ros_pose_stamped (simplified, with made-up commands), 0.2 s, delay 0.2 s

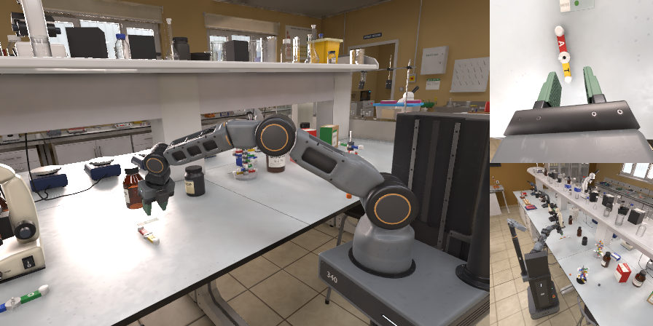R 537 -466 1014, 11 -41 -91, -97 -25 0, 40. Base. Camera 661 407 1369, -45 -86 -26, -88 47 -5
pose: {position: {x: 0.5367, y: -0.4663, z: 1.0138}, orientation: {x: 0.773, y: -0.598, z: 0.170, w: 0.131}}
gripper: {position: 0.0400}
base: {forward: 0.0000, left: 0.0000, turn_left: 0.000}

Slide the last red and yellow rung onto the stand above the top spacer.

pose: {position: {x: 0.5356, y: -0.4661, z: 1.0147}, orientation: {x: 0.772, y: -0.598, z: 0.171, w: 0.130}}
base: {forward: 0.0298, left: -0.0001, turn_left: -0.007}
